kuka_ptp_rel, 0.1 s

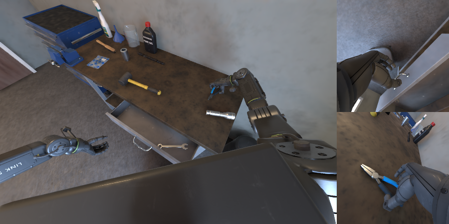R joints 34 40 -12 49 73 -66 -64, 567 -442 900, 0 0 -100, 79 61 0, 36, tips 13 6 94, 12 72 95, 6 36 62, -8 34 56, -18 33 50. L joints 55 83 -99 117 -95 35 -29, 357 277 909, 41 -77 -48, 35 -35 87, 34, tips 13 -16 104, 17 -62 105, 4 -63 105, -11 -63 102, -23 -65 92. Torso joints 844. Camera 119 -14 1498, 50 -11 -86, -21 -98 0

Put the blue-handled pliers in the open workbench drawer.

R: PTP_REL {A1 0.11, A2 -0.18, A3 0.01, A4 -0.61, A5 0.03, A6 0.19, A7 -0.50}
R: GRIP(35.8)
